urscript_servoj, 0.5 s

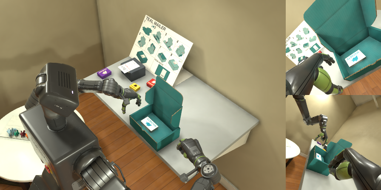R joints 18 51 -15 97 121 -64 -70, 452 -206 937, 18 60 -78, 22 75 62, 0, tips 15 41 124, 23 50 125, 6 49 125, -10 41 60, -22 40 55. L joints 47 41 -53 126 32 -96 61, 450 153 914, 0 1 -100, -100 0 0, 76, tips 15 -1 125, 24 -92 125, 7 -92 126, -10 -40 66, -21 -39 60. Torso joints 414. Base. Camera -168 -710 2047, 45 55 -70, 77 -64 -1
servoj([0.3150, 0.8846, -0.2539, 1.6858, 2.1167, -1.1094, -1.2279]) # right
rq_move(255) # right
set_thumb([0.015, 0.041, 0.124]) # right
set_index([0.023, 0.050, 0.125]) # right
set_middle([0.006, 0.049, 0.125]) # right
set_ring([-0.010, 0.041, 0.060]) # right
set_little([-0.022, 0.040, 0.055]) # right
servoj([0.8124, 0.7217, -0.9171, 2.1949, 0.5537, -1.6731, 1.0560]) # left
rq_move(54) # left
set_thumb([0.015, -0.001, 0.125]) # left
set_index([0.024, -0.092, 0.125]) # left
set_middle([0.007, -0.092, 0.126]) # left
set_ring([-0.010, -0.040, 0.066]) # left
set_little([-0.021, -0.039, 0.060]) # left
set_torso([0.414])
set_base([0.000, 0.000, 0.0000])

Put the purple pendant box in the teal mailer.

servoj([0.3163, 0.8852, -0.2540, 1.6862, 2.1165, -1.1097, -1.2263]) # right
set_thumb([0.015, 0.045, 0.123]) # right
set_index([0.023, 0.048, 0.124]) # right
set_middle([0.006, 0.048, 0.124]) # right
set_little([-0.021, 0.040, 0.055]) # right
servoj([0.7621, 0.8958, -0.8007, 2.1146, 0.5732, -1.6664, 1.1778]) # left
rq_move(55) # left
set_middle([0.006, -0.092, 0.126]) # left
set_base([0.000, 0.000, 0.0001])
